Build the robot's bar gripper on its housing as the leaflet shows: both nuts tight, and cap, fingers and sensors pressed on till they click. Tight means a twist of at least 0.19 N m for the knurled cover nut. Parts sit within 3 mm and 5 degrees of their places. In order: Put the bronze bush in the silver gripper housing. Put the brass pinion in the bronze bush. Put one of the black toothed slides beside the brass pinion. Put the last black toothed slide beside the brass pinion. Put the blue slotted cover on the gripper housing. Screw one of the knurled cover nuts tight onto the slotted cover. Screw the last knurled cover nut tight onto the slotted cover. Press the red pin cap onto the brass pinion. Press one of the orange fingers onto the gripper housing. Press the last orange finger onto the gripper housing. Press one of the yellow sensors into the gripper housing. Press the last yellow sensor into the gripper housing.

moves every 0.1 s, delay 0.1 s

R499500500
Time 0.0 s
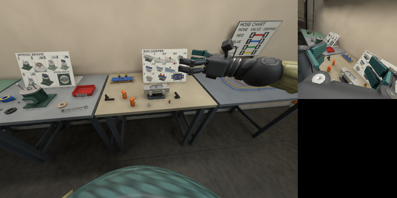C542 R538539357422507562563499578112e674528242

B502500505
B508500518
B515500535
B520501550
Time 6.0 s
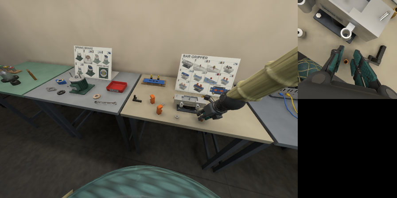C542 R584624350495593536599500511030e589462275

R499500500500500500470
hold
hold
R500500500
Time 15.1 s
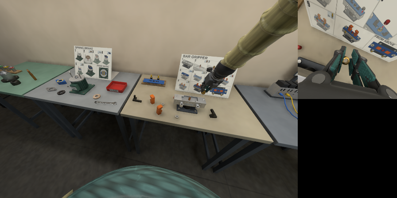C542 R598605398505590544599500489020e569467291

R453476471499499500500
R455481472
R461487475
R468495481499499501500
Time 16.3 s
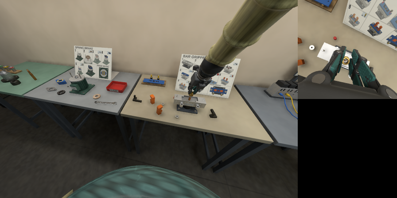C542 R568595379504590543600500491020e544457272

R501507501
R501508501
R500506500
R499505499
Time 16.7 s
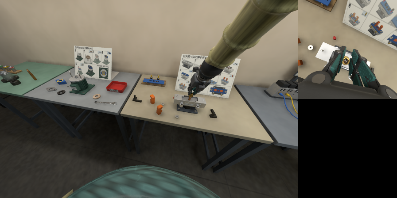C542 R568597379504590544600500491020e546457273

R500504500
R500504500
R500504500
R500505500
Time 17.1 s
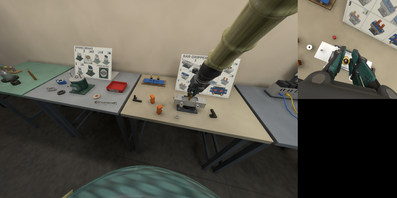C542 R568600379504590544600500491020e547458275

R500507500
R500508500
R500508500
R500508500
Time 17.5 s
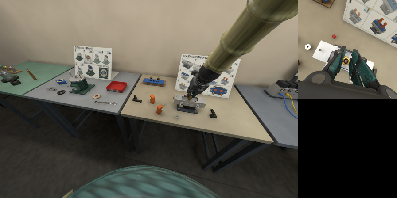C542 R568603379504590544600500491020e549458277

R499507500
R499505500
hold
hold
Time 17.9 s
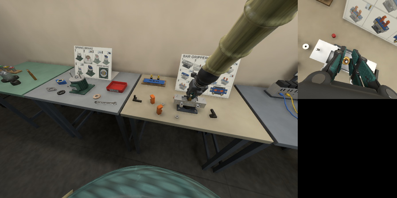C542 R568605379504590544600500491020e550459279

R500501500500500500510
hold
hold
hold
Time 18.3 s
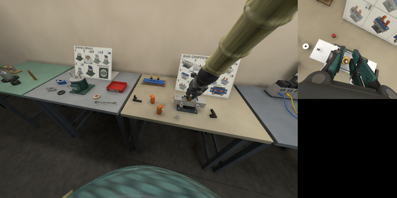C542 R568606379504590544600500491030e551460280

R500493499
R500483499e493495487
R507473494497500500500e488492480
R519468485493499500503
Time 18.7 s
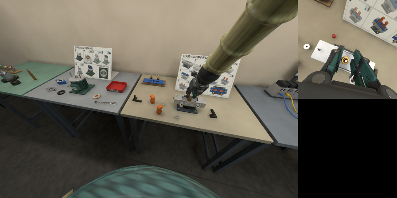C542 R568602379504590544600500491030e549458277

R531472477489499501500
R539483471485499501500
R544494468483499501500
R545502467483499501500e511503509
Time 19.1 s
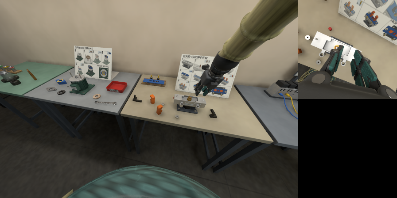C542 R580591370502595530600500492033e546455269

R543513468484499501500e517506517
R539526472485499501500e519510526
R529535479488500500500e518513530
R518539487492500500500
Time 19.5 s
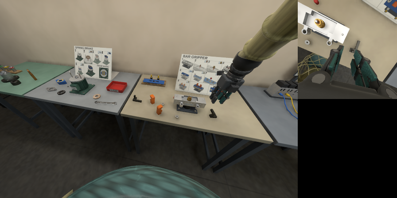C542 R598596357500600508600501494033e553457275

R510536492496500500500
R504529496498500499500
R501521498499500499500
R499512499
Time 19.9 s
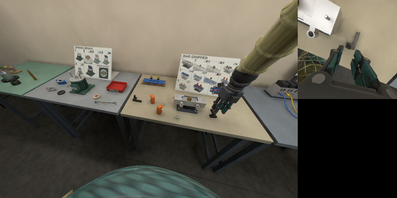C542 R604612353499600500600501494033e560463286

R500506500
hold
hold
hold
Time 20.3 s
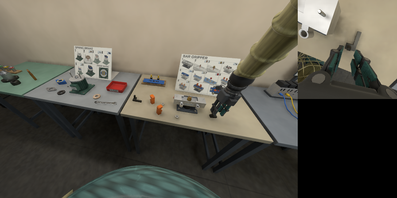C542 R604615353500600500600500494033e561464289

R500508500
R500517500
R500521500
R500518500
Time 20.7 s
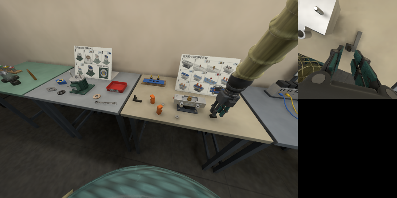C542 R604619353500600500600500494033e562466291

R500511500
R500507500
hold
hold
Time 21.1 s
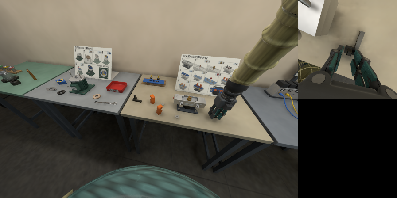C542 R604625353500600500600500494033e564468295

R499499500500500500467
Re502500499
R500500500
hold
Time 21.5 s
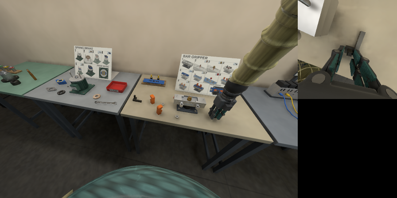C542 R604625353500600500600500494019e565468295

hold
hold
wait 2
R500487500
R499472500500499500500
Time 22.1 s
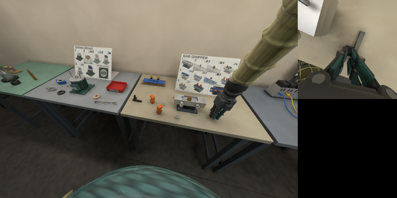C542 R604625353500600500600500494011e565468295

R496456502501495500500e486482472
R493447505501489499500e487480465
R488446511501479499500e493481463
R482453516502469499500e502484466
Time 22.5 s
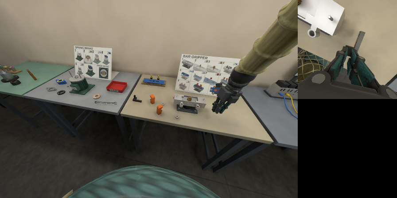C542 R603608354500600501600500502011e559461283

R478468520502462498500e513489475
R476482522503458497500
R476493523503457497500
R476499522503458497500
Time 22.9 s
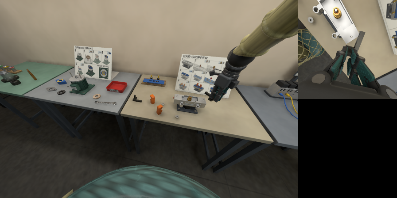C542 R594593362502600504584496554011e563457273

R477502520503461497500
R480505518503466497500e523505505
R484508514502473498500e520506507
R489511510501480498500e514506509
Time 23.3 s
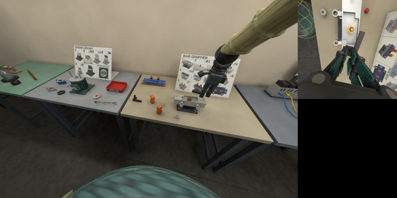C542 R584594371503600509540491591011e572458274

R494510506501489499500
R497507502
R499503500
R500500499
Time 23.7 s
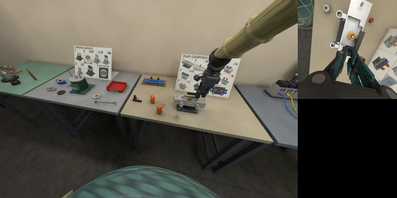C542 R581599374503599511521489597011e575460277

hold
hold
R499504500501499500500
R499509501
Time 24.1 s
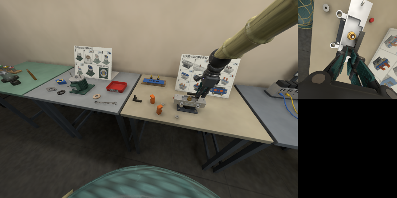C542 R581599374503599511521489597011e576460277

R500510501
R500508500
R500505499
R499502499
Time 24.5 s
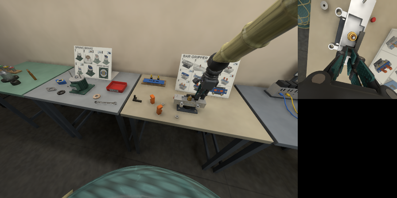C542 R581603374502599512521488597011e576461280

R499501499
R499500498499499500500
R500500498498499500500
R500500499497500501500
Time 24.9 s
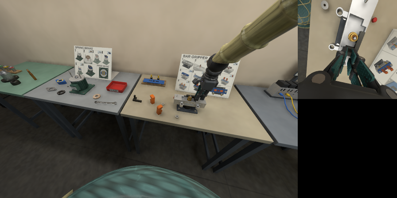C542 R581604373503599511520489597011e576462280

R500502500495500501500
R500503501494500501500
R500505501494500501500
R500505501496500501500
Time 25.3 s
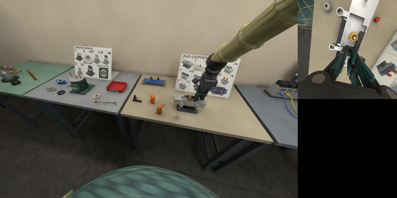C542 R581605374501600504520496598011e577463283

R500502501498500501500
hold
hold
hold
R500500500500500500510
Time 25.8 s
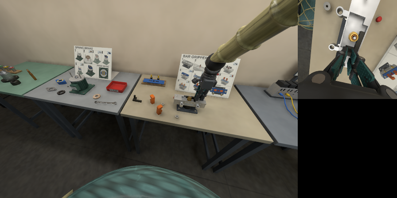C542 R581606374500600501521499598011e578465286

hold
hold
hold
R499493500
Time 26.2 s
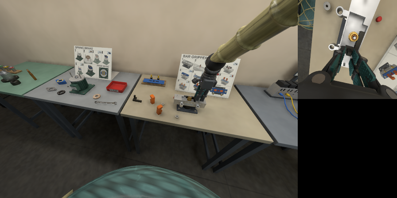C542 R581606374500600501521499598021e578465286

R499481500
R492470502502497500511e500490481
R478463506506491500500e500488475
R463467510510485500500e497488476
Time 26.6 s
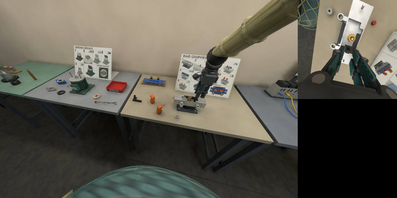C542 R579597375500600503517497599032e578462281

R451478514513481500500e495491483
R445488516515479499500e492494490
R443495516515478498500
R442498517515477497500
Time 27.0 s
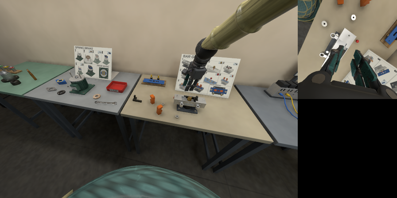C542 R557588382498597523488477597032e575458273

R441499516514477496500
R441500517510478495500
R442500516506478493500e476505515
R442500516503478492500e479508519
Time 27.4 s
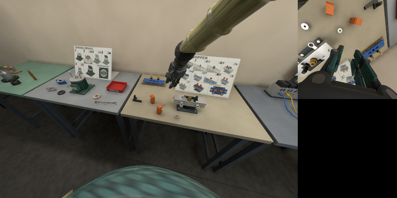C542 R532588389494593537455464582032e564458276

R442500516499478492500
R442501515494478492500
R442501515490478491500
R443504515488478492500e490528544
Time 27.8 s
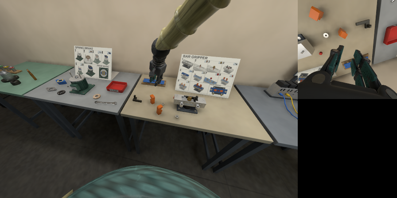C542 R507588395495595531426476563032e555463286

R443508515487478493500e490534549
R447517514486479494500
R451528513487480496500
R460537510490484498500
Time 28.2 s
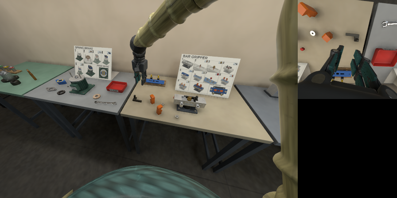C542 R483593401499600510408495539032e549477306

R474541507493490499500
R486538503496494500500e490527524
R493533501499497500500e495519516
R498524501
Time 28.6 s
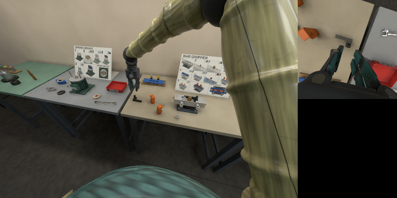C542 R472609404500600499403500525032e541493321

R500514500
R500506499
hold
hold
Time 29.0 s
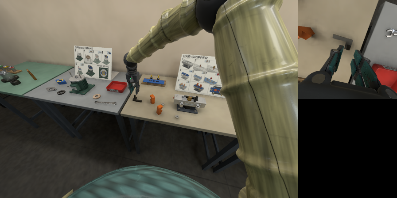C542 R472615404500600500403500525032e540496324

hold
R501509499
R502518499
R501521500499499500500
R500517500
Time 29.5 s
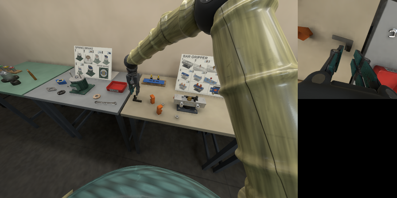C542 R472619404500600500403500525032e539497325

R500512500
R500507499
hold
hold
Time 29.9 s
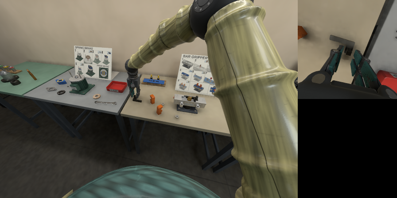C542 R472625404500600499403500524032e539500327

R500500500500500500468
hold
hold
hold
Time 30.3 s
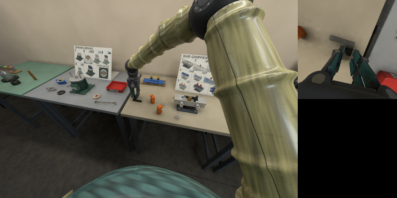C542 R473625403500600499403500524016e539500327

hold
hold
R500488500
R501474500
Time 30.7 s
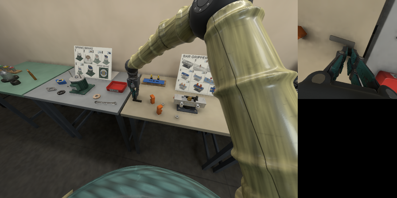C542 R473625403500600499403500524011e538500327

R503459499e511482488
R506450498e515479485
R514447496e518477482
R521448494499500500500e523477481
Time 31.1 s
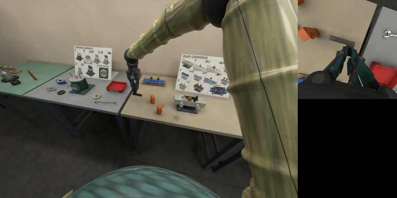C542 R475606403500600500403500524011e542493322

R532455492498500500500
R541463491
R548475489498499500500
R553485487497499500500e543488485
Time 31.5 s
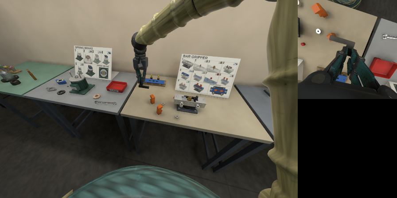C542 R489588400499600499403500524011e555483313

R556494487497500500500e546492487
R557498488497500500500
R557500486497499500500
R556500486497499500500
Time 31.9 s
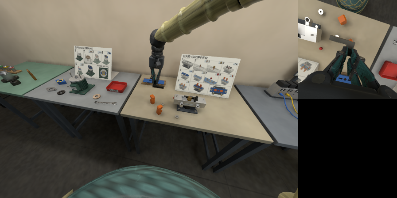C542 R513586394499600495403500523011e573478306

R556501487e541500484
R557502487498500500500
R556504487497499500500
R554507487497499500500
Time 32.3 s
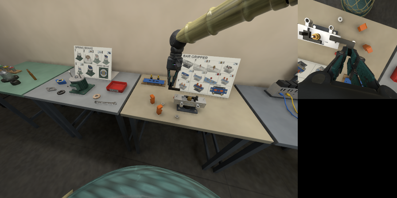C542 R538586388498600493403499522011e591477298

R546514489e532507490
R537519491498500500500
R525521494
R513521497
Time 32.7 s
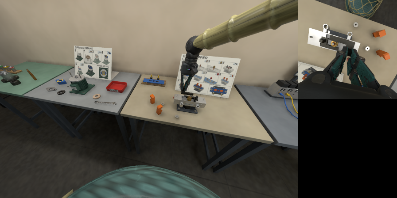C542 R557593384497599490402499522011e605479293

R505515499
R501508500
R500503500
hold
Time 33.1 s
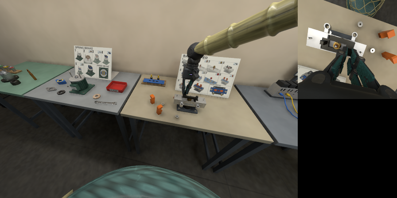C542 R559599384498599490402500522011e607481295

hold
hold
R500504500500500499500
R500509501501500499500
R500511502
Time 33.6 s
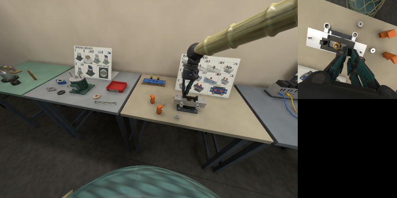C542 R559600384498599490402500522011e606481295

R500508501
R500505500
R500503500e502502502
R500501501e503502501
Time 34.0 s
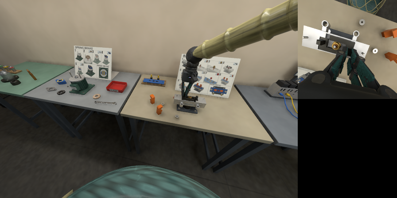C542 R559603384498600490402500522011e606482297

R500499502501499499500
R500499502503499499500
R500499502504500499500
R500501502505500499500
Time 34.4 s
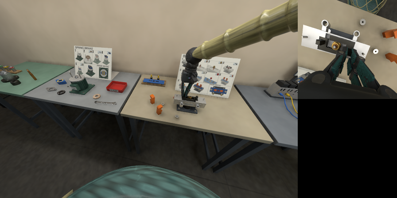C542 R559604384499600492402501521011e606483297

R500502501507500499500
R500504500507500499500
R500503500505501499500
R500502500
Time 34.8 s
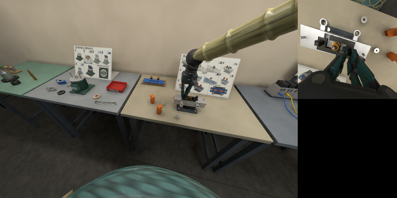C542 R559605384500600500402500521011e605480294

hold
hold
hold
R500500501501500499510
hold
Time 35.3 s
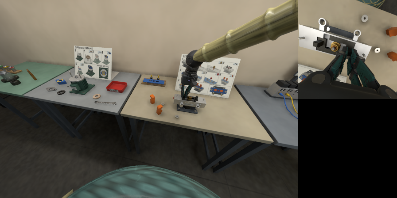C542 R559606383501600501402500522011e604479294

R499500500500500500500
hold
R500494500
R500482500
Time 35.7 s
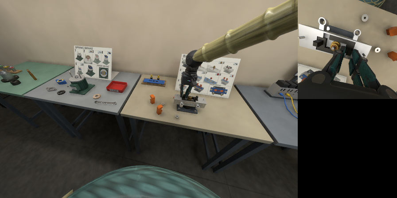C542 R559606383501600502402501522021e604479294

R493477509503494500540e503497494
R482481527509483500540e501504505
R474492542513476499540e495509516
R468502549515472497540e490513523
